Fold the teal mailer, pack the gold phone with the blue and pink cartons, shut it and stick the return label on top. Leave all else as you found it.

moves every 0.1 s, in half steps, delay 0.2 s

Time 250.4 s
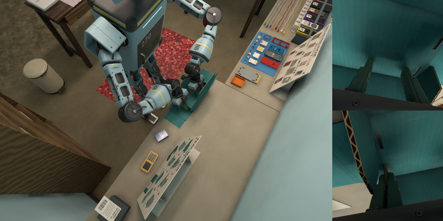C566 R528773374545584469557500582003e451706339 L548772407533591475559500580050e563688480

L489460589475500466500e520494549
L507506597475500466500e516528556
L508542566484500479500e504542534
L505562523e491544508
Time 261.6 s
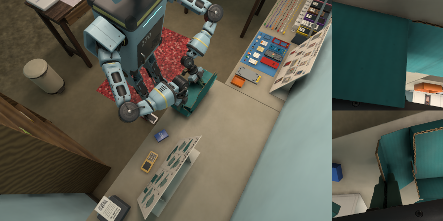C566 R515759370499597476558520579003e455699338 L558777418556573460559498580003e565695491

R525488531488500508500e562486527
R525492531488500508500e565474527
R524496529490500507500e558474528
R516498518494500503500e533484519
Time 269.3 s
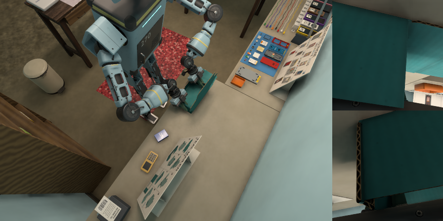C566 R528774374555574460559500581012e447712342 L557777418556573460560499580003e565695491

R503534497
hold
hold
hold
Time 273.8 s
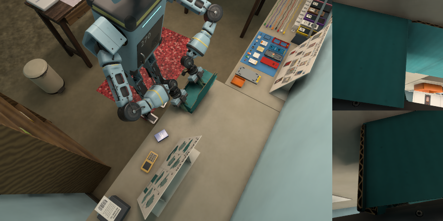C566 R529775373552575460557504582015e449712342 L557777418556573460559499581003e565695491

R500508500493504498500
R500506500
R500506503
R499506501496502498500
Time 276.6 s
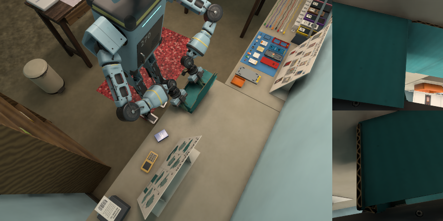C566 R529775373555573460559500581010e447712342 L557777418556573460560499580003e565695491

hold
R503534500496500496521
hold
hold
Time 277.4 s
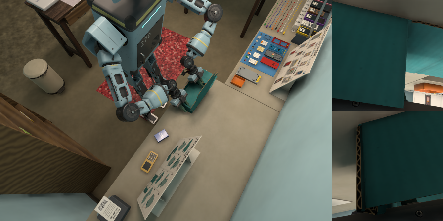C566 R529775374555575463558498581031e447712342 L557777418556573460560499580003e565695491

R502522496492502497500
R500514497493502498500
R500504497494502497500
R500498497494502497500
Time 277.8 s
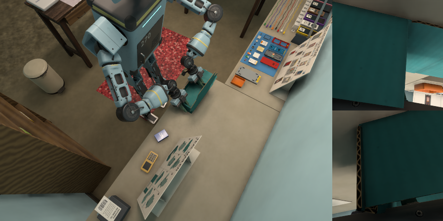C566 R529775374554576463558499581031e447712342 L557777418556573460560499580003e565695491

R500494497496502498500
R501494499
R501496499
hold
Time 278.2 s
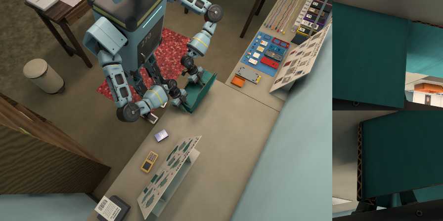C566 R529774374554575462558499581031e447712342 L557777418556573460560499580003e565695491

hold
hold
hold
hold
R497506500
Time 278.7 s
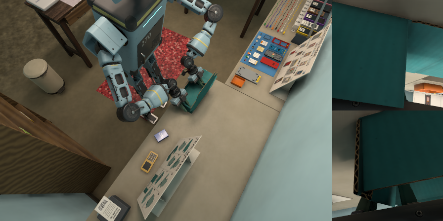C566 R529773374554575461559500581031e447712342 L557777418556573460560499580003e565695491

hold
hold
hold
R499506499501500501479
hold
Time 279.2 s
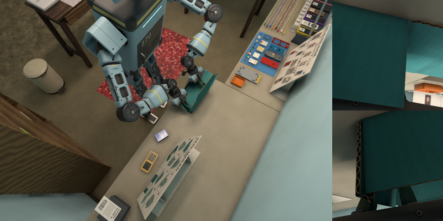C566 R528773374554574461559500581031e447712342 L557777418556573460560499580003e565695491

R500504500
hold
hold
hold
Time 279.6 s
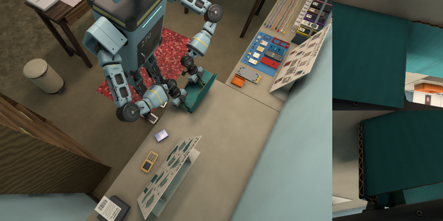C566 R528774374554575461559500581010e447712342 L557777418556573460560499580003e565695491

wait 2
R501508499499500499500
R501514499e506502503
R501520499499500499500
R501526499497500497500
R501530499496500496500
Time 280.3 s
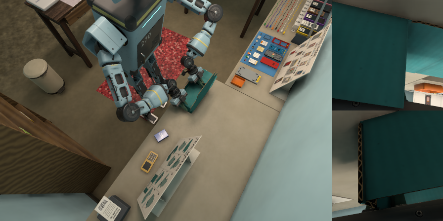C566 R528774374555574461559499581011e447712342 L557777418556573460560499580003e565695491

R501534499
hold
R501532499496500496500
hold
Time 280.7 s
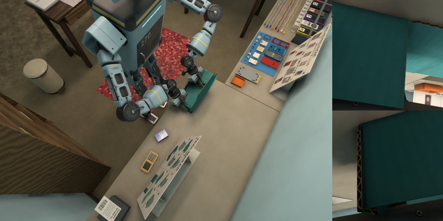C566 R528775374555574461559499581011e447712342 L557777418556573460560499580003e565695491

hold
R501520499494500497515
R501510499
R503500497492500497500
R506492495487500498500
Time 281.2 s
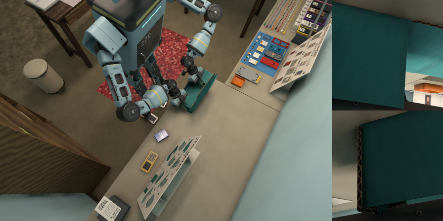C566 R528775374553575462559500581023e447712342 L557777418556573460560499580003e565695491

R507490493480500499500
R509488492476500503500
R506490492476500506500e532498514 L501514504
R505494490477500507500e532498514
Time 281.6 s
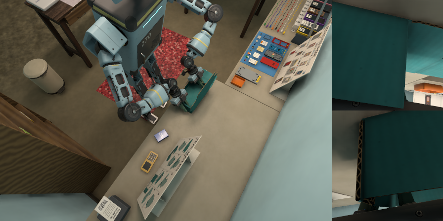C566 R529773373553572455558508581026e450713343 L557777418556573460560499580003e565695491

R503498492480500508500e526502514
R502500493481500506500e522504512
R502502496488500505500
hold
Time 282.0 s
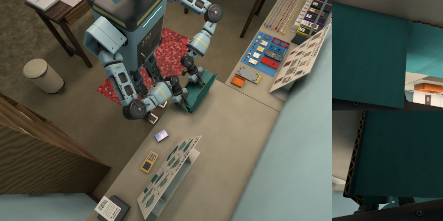C566 R530772372549567444557524579026e456713346 L557777418556573460560499580003e565695491

hold
hold
R500504500500500500496
hold
R501504499500500500496
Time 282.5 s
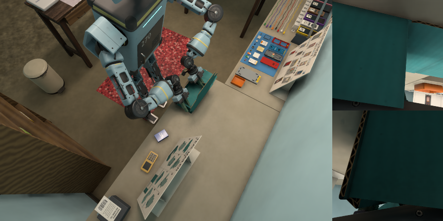C566 R530772371548566442557527578026e457713346 L557777418556573460560499580003e565695491

hold
R500502497500500500496
hold
R500504497499502501496
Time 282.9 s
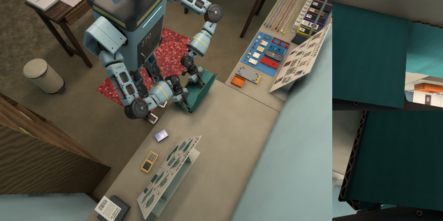C566 R530772371548566442557527578020e457713346 L557777418556573460560499580003e565695491

R500508497
R500514497
R499520499499500501505
R499526499
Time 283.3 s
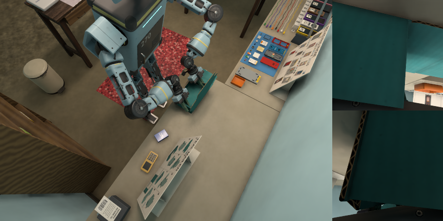C566 R530772371549566442557527578020e456713346 L557777418556573460560499580003e565695491

R499534499
R499538499498502504505
R499540499
R499540499497502503505
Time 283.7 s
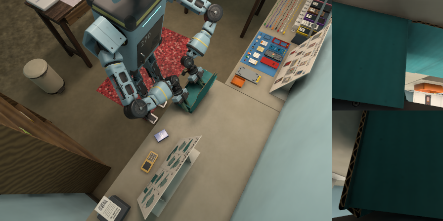C566 R530773371549566443556526578021e456713346 L557777418556573460560499580003e565695491

hold
hold
hold
hold
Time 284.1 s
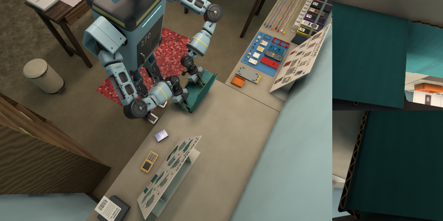C566 R530773371548567444556526579021e456713346 L557777418556573460560499580003e565695491

hold
R501536499493500498510
R501536499493500498504
hold
R502532496493502495500
hold
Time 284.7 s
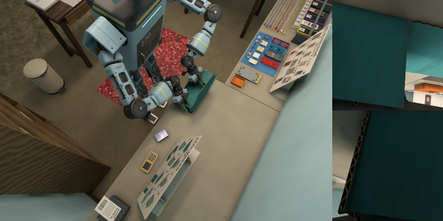C566 R530774372547569445555526579025e456713346 L557777418556573460560499580003e565695491

hold
hold
hold
R502530496490504492509
hold
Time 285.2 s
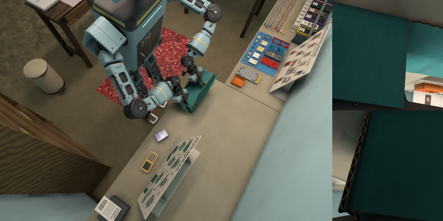C566 R529774372547569445555526580025e456713346 L557777418556573460560499580003e565695491

hold
hold
R503524497493502493500
R503514497496504493500
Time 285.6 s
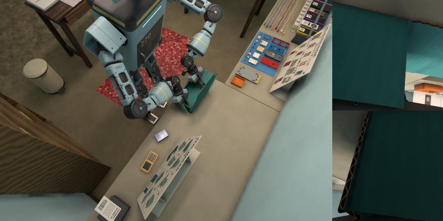C566 R529774372547569445555526579034e456713346 L557777418556573460560499580003e565695491

R501506499501504489500
R501496501509504486500
R498496504518504484500e477494486
R495498507522502485500
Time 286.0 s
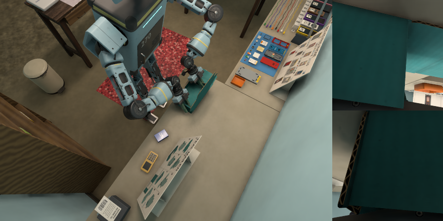C566 R530774372548571448557520580034e454713345 L557777418556573460560499580003e565695491

R495502507523502490500
R495506507519502494500
R496508504511500498500
hold
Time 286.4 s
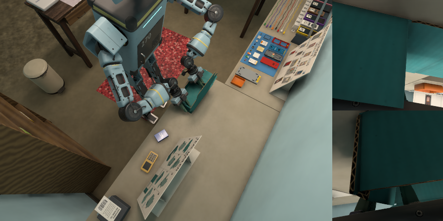C566 R529773373553574459559502581034e448712342 L557777418556573460560499580003e565695491

R497504500503500500500
hold
hold
hold
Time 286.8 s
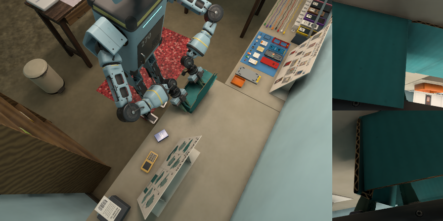C566 R528773374554575461559499581034e447712341 L557777418556573459560499580003e565695491

L501510504
L501508504
R500504500 L501504504
L500502503
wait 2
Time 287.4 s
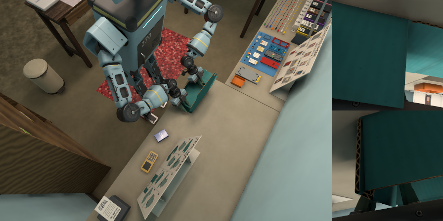C566 R528773374554575461559499581034e447712341 L557777418556572459560499580003e565695492

hold
R499504501499500501483
hold
hold
hold
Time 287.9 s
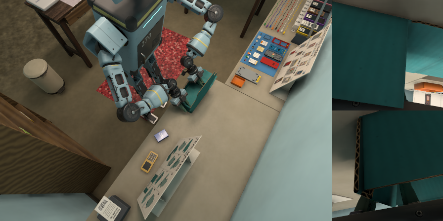C566 R528773374554575461559500581025e447712342 L557777418556572459560499580003e565695492

R493496504507500510500
R480480513520500528500
R471474521528502542500e516462485
R468482524529502550500e527464491
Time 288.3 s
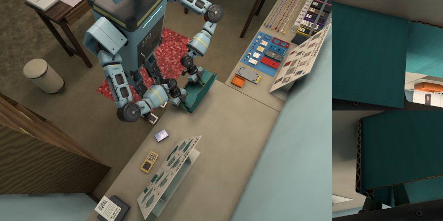C566 R527772374549579464559500581017e448710340 L557777418556572459560499580003e565695492

R466490525529502552500e531474499
R463494525529502552500
R472494520522502542500
R485496511510500520500 L504502502
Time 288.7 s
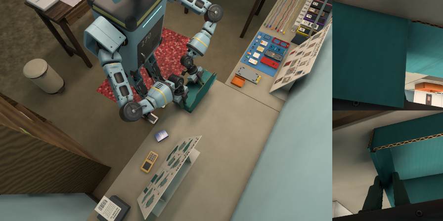C566 R520768380517597482559504580018e454704340 L557777418556572459560499580003e565695492

R494500503
hold
hold
R499502499500500503493
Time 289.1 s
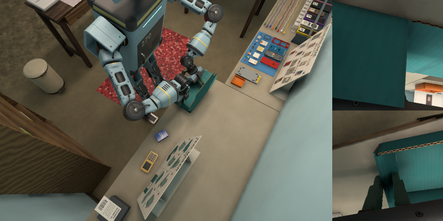C566 R518767382504599490559506581018e455703340 L557777418556572459561499579003e565695492

hold
R499502499500500500500
R499502501500500500496
hold
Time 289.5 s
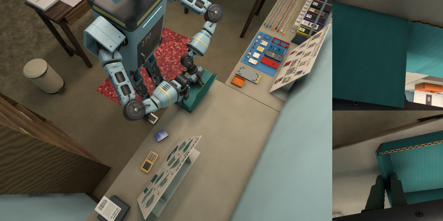C566 R518767381503599490559506581012e455703340 L557777418555572459561499580003e565695492

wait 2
R499502501500500500497
R499502501500500500497
R499502501499498501497
R499502501499498501497
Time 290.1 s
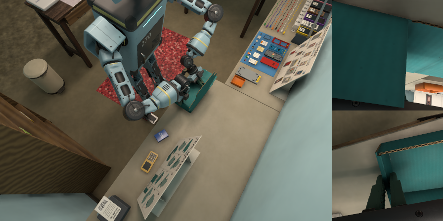C566 R518767381504599490559506580010e455703340 L557777418555572459561499580003e565695492

R499502501499500501504
hold
R507506493492500488500
R522510480480498466497
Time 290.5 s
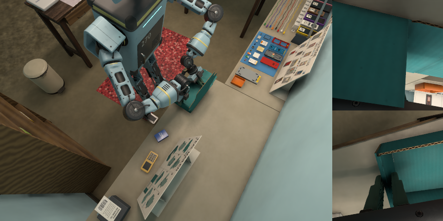C566 R518767382503599489559507580015e456703340 L557777418555573459561499580003e565695492

R533514470473498449500
R537512469470498443500
R535518473469498448500e477526505 L500504500
R532530476470500455500e487532512 L500506500
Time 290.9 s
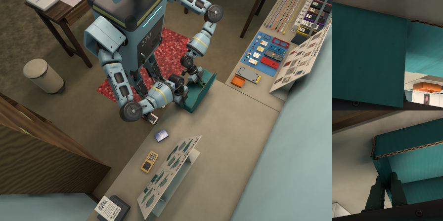C566 R523770377534590473559501581012e450707340 L557777418556573461559498581003e565695491

R523530484479500468500 L500508500499502499500
R512516492488500484500
R504504496496500496500
hold
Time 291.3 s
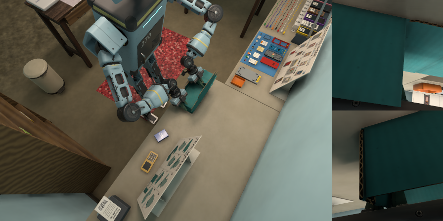C566 R528774374554575461559500581012e448712342 L557777418556573461559499581003e565695491

hold
R500504497499500499497
hold
R501504499
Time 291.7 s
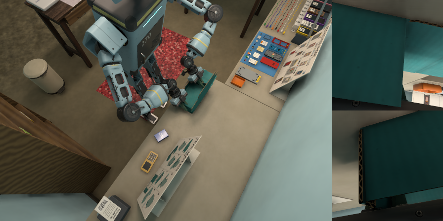C566 R528774374554575461559500581010e447712342 L557777418556573461559499581003e565695491

R501504499500500500497
hold
hold
L500508500499502496511
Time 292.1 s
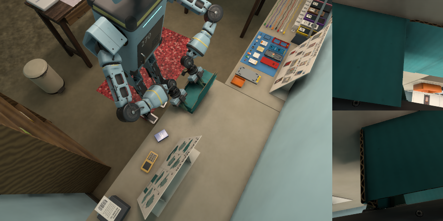C566 R528774374554575462558499581009e447712341 L557777418556573461559499581003e565695491

hold
hold
hold
hold
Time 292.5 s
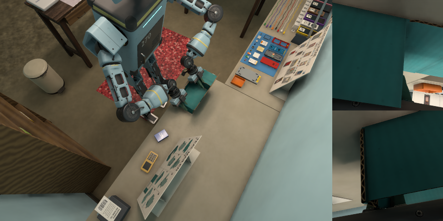C566 R528774374554575462558499581009e447712341 L557777418556573460559498581014e565695491

L501508501499502499500
hold
L501506501
hold
hold
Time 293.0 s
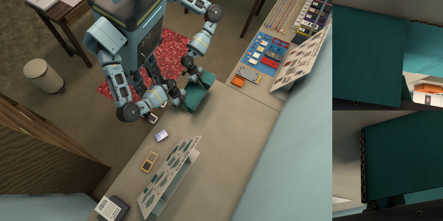C566 R528774374554575462558499581009e447712341 L557777418556573460559498580014e565695492

L501504501
L500502503
hold
hold
hold
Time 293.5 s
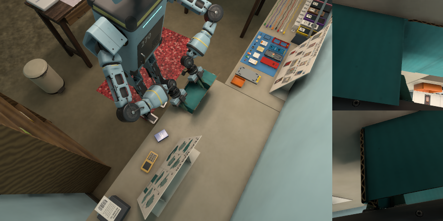C566 R528774374554575462558499581009e447712341 L557777418556573460559498580014e565695492

hold
L500502500
L499500499
hold
L499500499
R501508499
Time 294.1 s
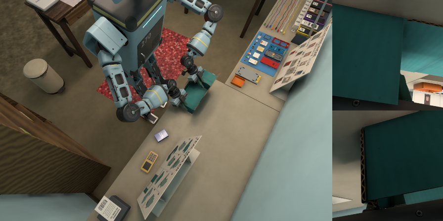C566 R528774374554575462558499581009e447712341 L557777418556572460560498580014e565695492

R503514497497502500500
R503522497496502498500
R503528497494502500500
R503532497493502498500
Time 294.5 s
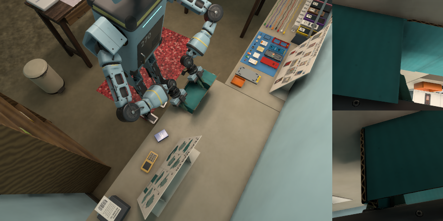C566 R528774374555574461558500582010e447712342 L557776418556572459560498580014e565695492

R503536497493504498500
R503536497
hold
hold
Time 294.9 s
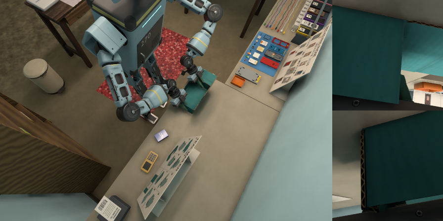C566 R528775374555573460558501582010e447712342 L557776418556572460560498580014e565695492

hold
hold
hold
hold
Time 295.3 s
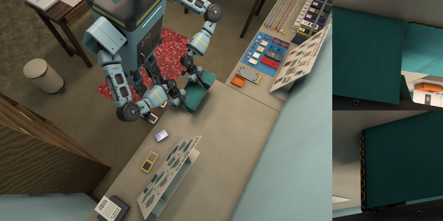C566 R528775374555574461558501582010e447712342 L557777418556573460560499580014e565695492

hold
hold
hold
hold
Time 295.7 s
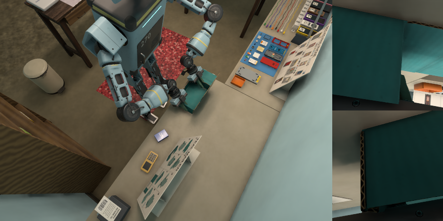C566 R528775374554574461558501582010e447712342 L557777418556573460560499580014e565695492

hold
hold
hold
hold
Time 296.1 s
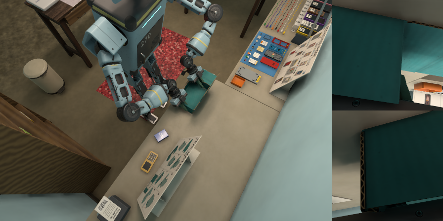C566 R528775374554574461558501581010e447712342 L557776418556572460560498580014e565695492

hold
hold
hold
hold
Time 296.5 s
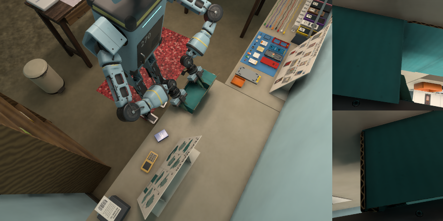C566 R528775374554574461558501581010e447712342 L557776418556572460560498580014e565695492

R504534496493502495504
R504536496
R503534494490502498500
R503534494486504499500
R503532494
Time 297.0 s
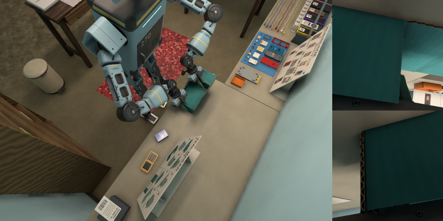C566 R528776374554575461558501582014e448712342 L557776419556572459560498580014e565695492

hold
hold
R504526496493504493512
R506520497496504493500
